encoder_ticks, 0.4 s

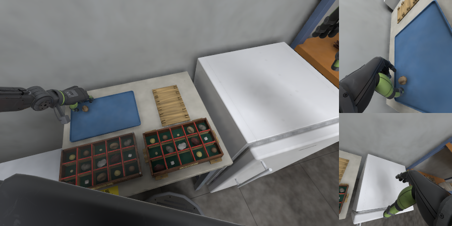R joints 95 58 -59 112 -104 98 -132, 471 -258 443, 0 0 -100, 100 0 0, 96, tips 15 -12 123, 21 106 124, 4 106 125, -13 107 122, -28 104 102. L joints 95 74 -143 87 73 0 -8, 455 497 46, 19 28 -94, -84 55 -1, 35, tips 15 -12 124, 15 -81 125, 6 -44 74, -10 -40 66, -21 -39 59. Torso joints 461. Base. Head 12 56. Camera 92 16 658, 54 11 -83, 20 -98 0
3125,2707,1372,3322,859,3166,552,96,15,-12,123,21,106,124,4,106,125,-13,107,122,-28,104,102,3127,2894,421,3033,2882,2047,1954,35,15,-12,124,15,-81,125,6,-44,74,-10,-40,66,-21,-39,59,461,0,0,2048,2181,2687

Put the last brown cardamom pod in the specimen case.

3124,2708,1372,3323,859,3165,552,96,15,-12,123,21,106,124,4,106,125,-13,107,122,-28,104,102,3163,2882,366,3030,2882,2065,1968,36,15,-12,124,15,-81,125,6,-44,75,-11,-40,66,-21,-39,60,462,0,0,2048,2181,2687
